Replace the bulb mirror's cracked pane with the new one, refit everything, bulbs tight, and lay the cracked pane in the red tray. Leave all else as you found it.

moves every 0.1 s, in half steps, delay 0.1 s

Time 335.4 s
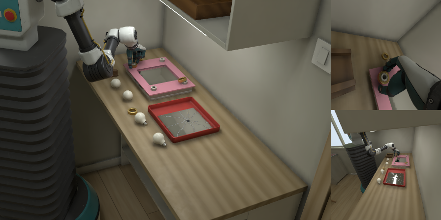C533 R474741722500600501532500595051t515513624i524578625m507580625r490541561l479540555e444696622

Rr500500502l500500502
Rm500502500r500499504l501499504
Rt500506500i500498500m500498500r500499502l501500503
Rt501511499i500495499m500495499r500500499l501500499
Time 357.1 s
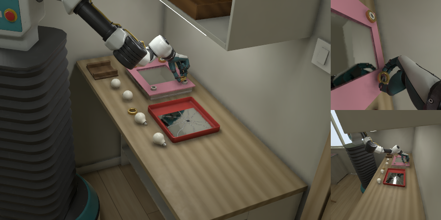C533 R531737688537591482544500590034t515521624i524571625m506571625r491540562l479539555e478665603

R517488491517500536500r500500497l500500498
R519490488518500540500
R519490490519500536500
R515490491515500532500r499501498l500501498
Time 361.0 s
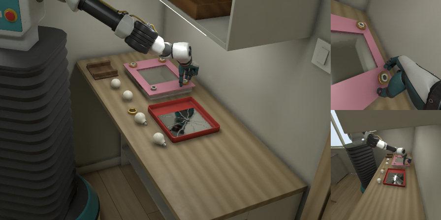C533 R536741686499600500544500590065t515507624i524586626m507587626r490540565l478540559e486654606

hold
Rr500500501l500500501
hold
hold
hold
R498496500
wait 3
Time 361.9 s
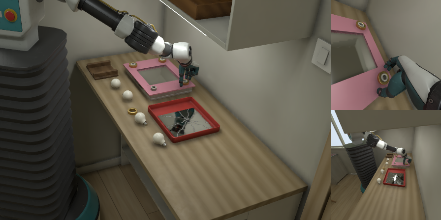C533 R536741686499600500544500590065t515507624i524586626m507586626r490540566l478540559e486654606

R498486500498486502500
R500476500495472506500
R502468502493460509500
R498470504493458511500
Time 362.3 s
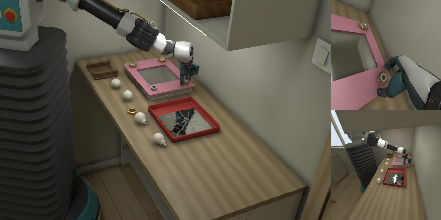C533 R536739686497600498533503594065t515507624i524586626m507586625r490540566l478540559e489648609

R496470504493454511500
R496470504491448511500
R496472504491444511500
R486476497489440513500
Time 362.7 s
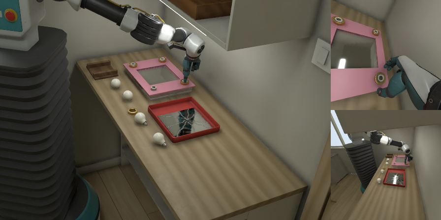C533 R537734687492599491501509600065t515507624i524586626m507586625r490540566l478540559e489652618

R464482475484434519500
R440486452482426522500t500501500
R419486436484420525500
R410484432486414523500i500499500
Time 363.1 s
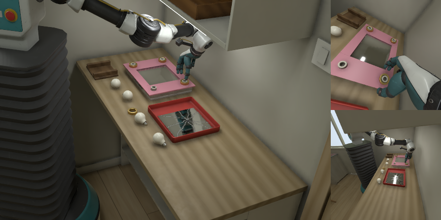C533 R530731681487596477456515589064t515507624i524586626m507586625r490540566l478540559e488656627

R406482431486412521500
R406484431484412519500t500501500m500499500
R406488429482410516500
R408494425481410512500
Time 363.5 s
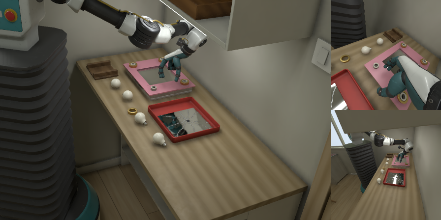C533 R512729668493592462413513548063t515508624i524586626m507586626r490540566l478540559e487657621

R413502418481410508500
R416508408482410504500
R422514403484412501500
R431518397486414499500t500501500i500499500m500499500
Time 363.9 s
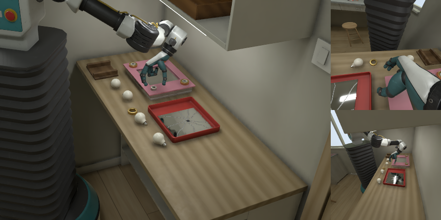C533 R498730652515587454401510489063t515508624i524586626m507586626r490540566l478540559e486656611

R441520392488414499500
R454520387490414499500
R468516383492412499500
R483512396494420499500
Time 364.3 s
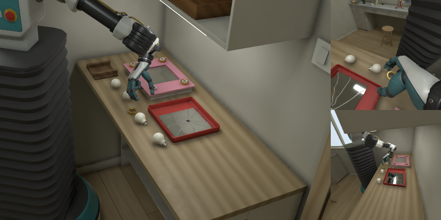C533 R489734631541584464424509435061t515509624i524585626m506585626r490540566l478540559e483652597

R492504437498450500500
R496500478500480500500
hold
hold
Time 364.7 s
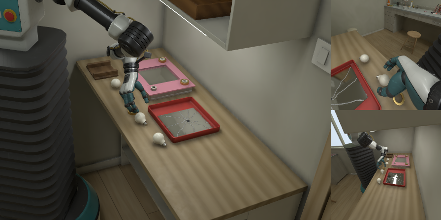C533 R488735620550584477447508415061t515509624i524585626m506585626r490540566l478540559e482649591

hold
hold
hold
R498498502
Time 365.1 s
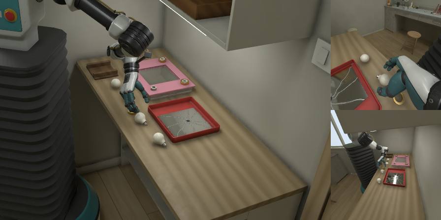C533 R488735620550584477447508416061t515509624i524585626m506585626r490540566l478540559e482649591

hold
hold
hold
R498516498
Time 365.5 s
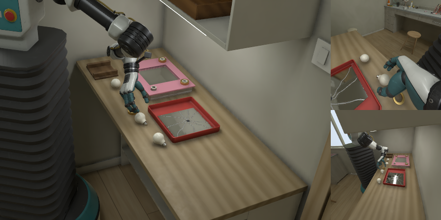C533 R488735620550584477447508416061t515509624i524585626m506585626r490540566l478540559e481649591

R495534493498502500500
R491546491
R492542495
R496540500
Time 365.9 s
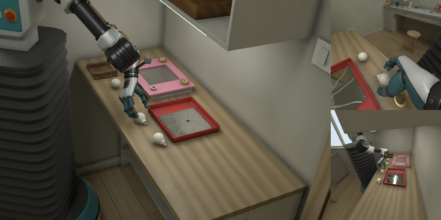C533 R487743618549584476446507416061t515509624i524585626m506585626r490540566l478540559e467666585

R498536502
R498524502
hold
hold
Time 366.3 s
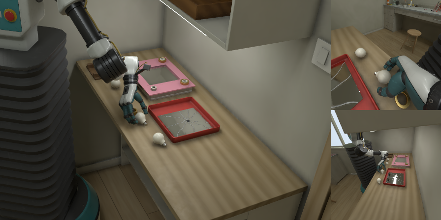C533 R487749618549584476446507416061t515509624i524585626m506585626r490540566l478540559e460673585

Rt500506500i500494500m500494500
Rt500512500i500488500m500488500
Rt500512500i500488500m500488500
Rt500511500i500488500m500488500
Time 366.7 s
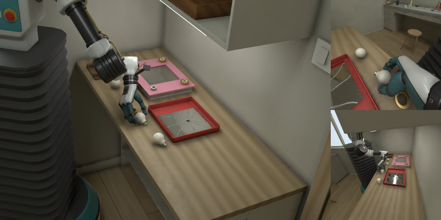C533 R487749618549584476446508416042t515518624i524575626m506575626r490540566l478540559e460673585

Rt500508500i500494500m500494500
Rt500502500i499498500m500497499
Rt501513497i499495498m500494497r500500498l501500498
Rt502523494i498490497m499490496r500500497
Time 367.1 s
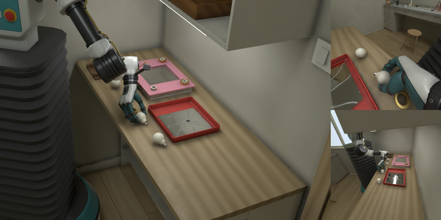C533 R487748618549584476446508416038t515518625i524572626m507572626r490540566l478540559e460673585

R500494502t502526493i499488497m499489496l501501497
R500468502t502527493i498486497m499486496r500500497
R500446502r500500497l500500498
R498452504r500500497l500500498
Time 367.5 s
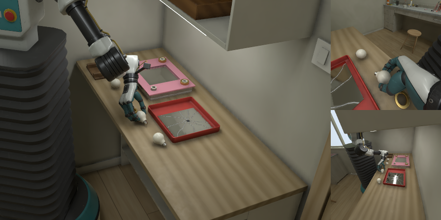C533 R487744618550583476446508416036t515520624i524571625m505571625r490540562l479540556e466666585

Rr500500497l500500498
hold
R498496502t501527493r500501497l500501498
hold
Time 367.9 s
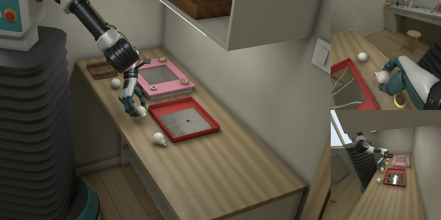C533 R487741618549584476446508416036t515520624i524571625m505571625r490540559l479541554e470662585

hold
R514488543507514507500m501487496r500501498l500501498
R528478585517528514500
R538468616522538518500
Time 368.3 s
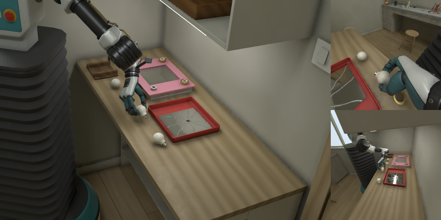C533 R489739625544586476439509421036t515520624i524571625m506571626r490542556l478542551e479656592

R536470618522540518500r499501499
R536468618525540516500
R534468616527540514500
R534468614527538512500
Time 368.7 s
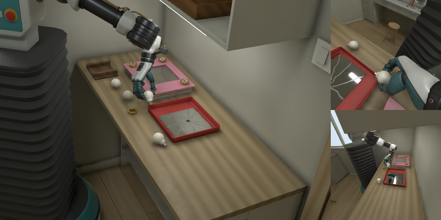C533 R496734648529594481420512442036t515520624i524571625m506571626r490542556l478542551e488648607

R532470609527538510500
R534472610528538507500
R534472610530538505500
R532472611530538503500
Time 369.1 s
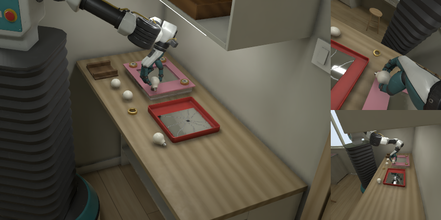C533 R502729669519598492407516467036t515520624i524571625m506571626r490542556l478542551e488654615

R532470609530538501500
R530472609528538499500
R530472609528538497500
R528472607529538495500
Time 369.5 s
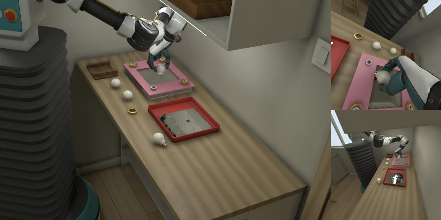C533 R508724691518598506402519495036t515520624i524571625m506571626r490542556l478542551e486660625

R528472607529538493500
R526474609529538491500
R522478608529538489500
R510484609530542485500
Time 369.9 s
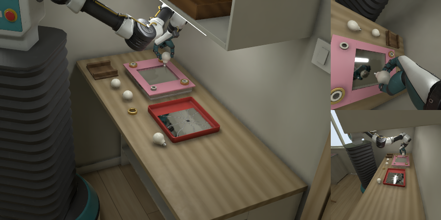C533 R514720713526595519405521524036t515520624i524571625m506571626r490542556l478542551e483664635

R496494606530544481500
R479510602530546477500
R465520597528546474500
R461534577524540478500
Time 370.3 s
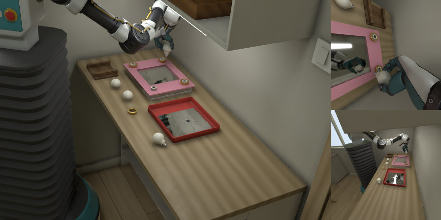C533 R512721733544586525420525555036t515520624i524571625m506571626r490542556l478542551e474674640

R469542553518528484500
R482534524509514491500
hold
hold
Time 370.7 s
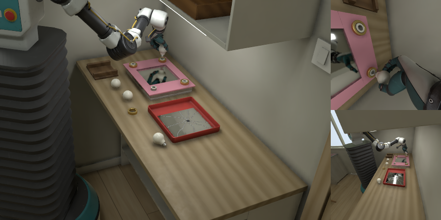C533 R509727740553581525430526566036t515520624i524571625m506571626r490542556l478542551e465682644

R498498498500500498500
hold
hold
hold
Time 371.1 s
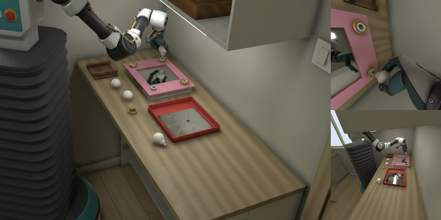C533 R509727740554580525430526567036t515520624i524571625m506571626r490542556l478542551e465682644

R496496498
R496498498
R498506498
R498514498
R496518498
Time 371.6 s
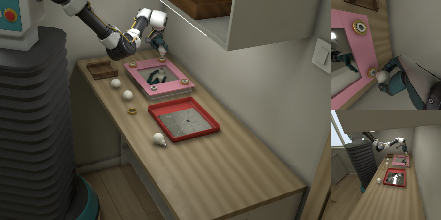C533 R509728740554580525430526567036t515520624i524571625m506571626r490542556l478542551e464683644

R496516498
R498510498t503527493r500501500
hold
hold
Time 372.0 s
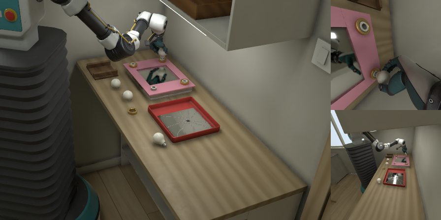C533 R508731740554580525430526567036t515520624i524571625m506571626r490543556l478542551e463683644

Rt502521495i499490498m500490497
Rt500507499i500497499m500497499
Rt500499500i500501500m500501500
R498500500500500500500t500497500i500503500m500503500
Rt500495500i499505500m500505500
R498498500t500492500i499511500m500511500r500498503l501498503
Rt500494500i500508500m500509500r500499503l500499503
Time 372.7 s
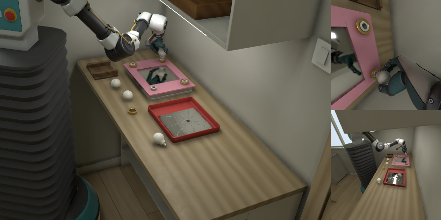C533 R509732740554580525430526567045t515515625i524575625m506575626r490543556l478542551e463683644

Rt500498500m500505500r500498507l501498505
Rr500499504l500499503
Rm500499500
R498496500498504504500r500500502l501499503
